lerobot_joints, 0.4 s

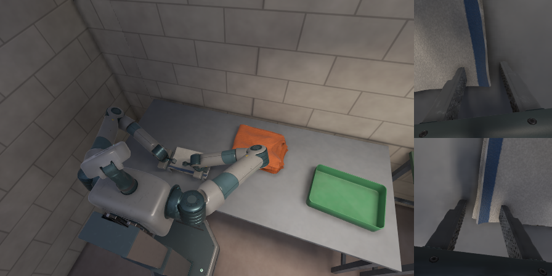R joints 74 30 -113 130 -129 79 17, 413 -112 23, 14 0 -99, 99 2 14, 54. L joints 81 29 -122 131 51 -73 23, 411 125 23, 14 1 -99, -99 -1 -14, 54. Torso joints 774. Base. Camera -136 -463 1342, 52 26 -81, 32 -94 -10
{"right_j1.pos": 74.3, "right_j2.pos": 30.5, "right_j3.pos": -112.6, "right_j4.pos": 130.5, "right_j5.pos": -129.1, "right_j6.pos": 79.4, "right_j7.pos": 17.2, "right_grip.pos": 42, "left_j1.pos": 81.3, "left_j2.pos": 29.0, "left_j3.pos": -121.7, "left_j4.pos": 131.4, "left_j5.pos": 50.8, "left_j6.pos": -73.0, "left_j7.pos": 23.4, "left_grip.pos": 43, "t1.pos": 773.7, "forward.pos": 0.0, "left.pos": 0.0, "turn_left.pos": 0.0}

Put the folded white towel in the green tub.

{"right_j1.pos": 73.9, "right_j2.pos": 30.5, "right_j3.pos": -112.8, "right_j4.pos": 129.8, "right_j5.pos": -129.5, "right_j6.pos": 79.0, "right_j7.pos": 16.9, "right_grip.pos": 42, "left_j1.pos": 80.8, "left_j2.pos": 29.0, "left_j3.pos": -121.9, "left_j4.pos": 130.8, "left_j5.pos": 50.4, "left_j6.pos": -72.8, "left_j7.pos": 23.2, "left_grip.pos": 43, "t1.pos": 773.6, "forward.pos": 0.0, "left.pos": -0.1, "turn_left.pos": 0.0}
